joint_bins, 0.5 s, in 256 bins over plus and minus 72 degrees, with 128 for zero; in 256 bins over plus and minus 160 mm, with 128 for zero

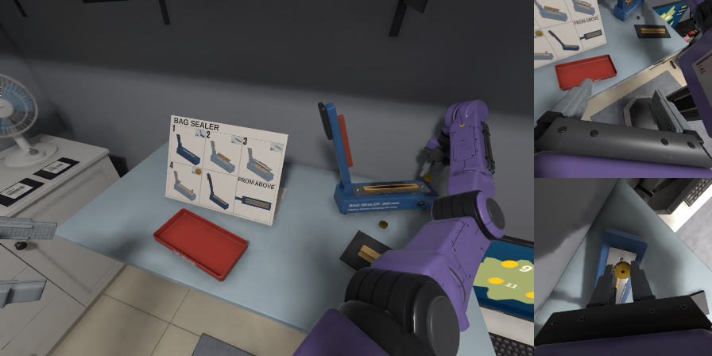R joints -45 75 -95 41 4 133 -13, 137 -847 971, 0 0 -100, -97 25 0, 26. L joints 116 48 82 98 129 83 -82, 449 46 1167, -22 -75 -62, -97 26 3, 94. Torso joints 724. Base. Camera 110 -60 1453, 54 -53 -65, -71 -71 0

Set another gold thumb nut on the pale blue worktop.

114 96 130 169 142 126 54 44 128 128 128 128 128 128 128 255 128 128 128 128
